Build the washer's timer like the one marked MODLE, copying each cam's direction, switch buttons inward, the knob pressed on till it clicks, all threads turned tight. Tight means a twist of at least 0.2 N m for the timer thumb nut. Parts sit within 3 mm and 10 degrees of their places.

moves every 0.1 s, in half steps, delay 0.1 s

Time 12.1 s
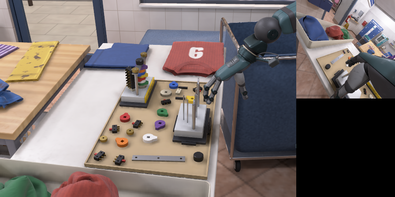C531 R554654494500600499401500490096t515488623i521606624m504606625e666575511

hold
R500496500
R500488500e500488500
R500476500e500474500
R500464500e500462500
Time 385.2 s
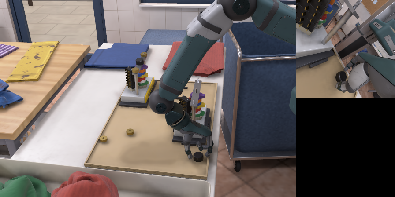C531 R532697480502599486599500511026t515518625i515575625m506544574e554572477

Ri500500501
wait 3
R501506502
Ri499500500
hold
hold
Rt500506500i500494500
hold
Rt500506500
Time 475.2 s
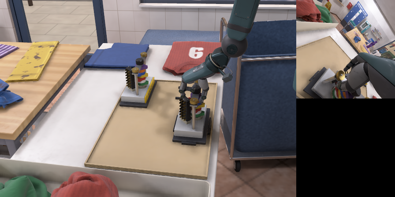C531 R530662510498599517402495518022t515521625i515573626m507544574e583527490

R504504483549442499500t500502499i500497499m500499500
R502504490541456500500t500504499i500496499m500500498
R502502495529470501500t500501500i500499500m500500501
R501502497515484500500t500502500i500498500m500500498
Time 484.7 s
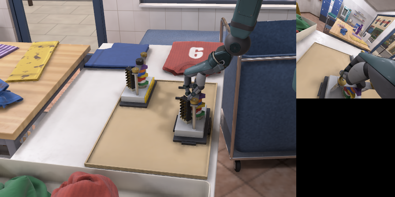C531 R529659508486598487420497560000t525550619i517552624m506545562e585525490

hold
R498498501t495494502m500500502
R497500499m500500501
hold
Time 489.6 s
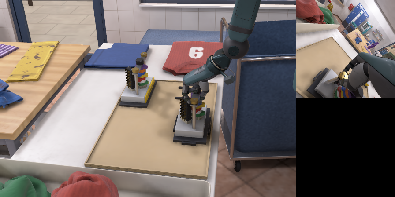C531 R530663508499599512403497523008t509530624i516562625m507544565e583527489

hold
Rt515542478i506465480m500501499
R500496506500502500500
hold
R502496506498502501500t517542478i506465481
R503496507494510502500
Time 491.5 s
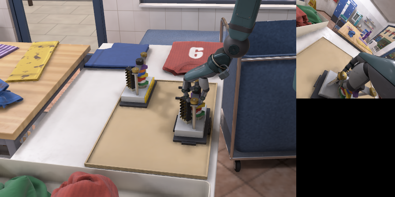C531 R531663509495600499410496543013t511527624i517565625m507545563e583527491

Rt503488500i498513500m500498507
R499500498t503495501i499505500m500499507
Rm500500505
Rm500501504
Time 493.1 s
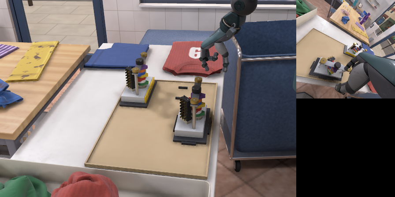C531 R551639523516598487422521559032t515515624i516579625m507544574e613514482

R533478527498510496500
R518488516
R508496509499502498500
R504498505
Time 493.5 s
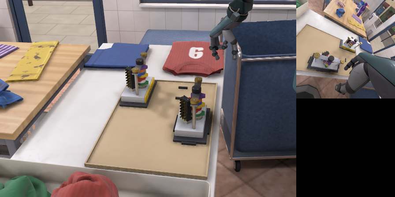C531 R558633528519597483428526565032t515515624i516579625m507544574e618513480

hold
hold
hold
hold
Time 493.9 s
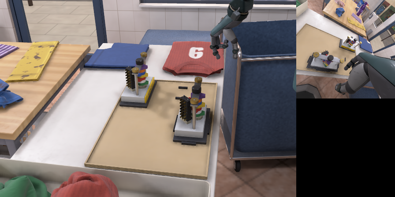C531 R559633529519596482429526565032t515515624i516579625m507544574e618513480

hold
hold
hold
hold
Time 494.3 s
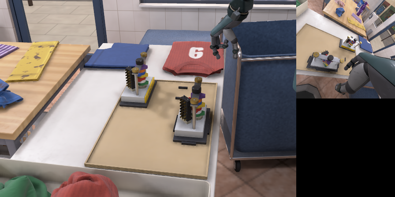C531 R559633529519596482429526565032t515515624i516579625m507544574e618513480

hold
hold
hold
hold
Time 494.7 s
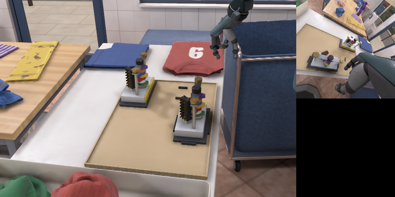C531 R559633529519596482429526565032t515515624i516579625m507544574e618513480

done
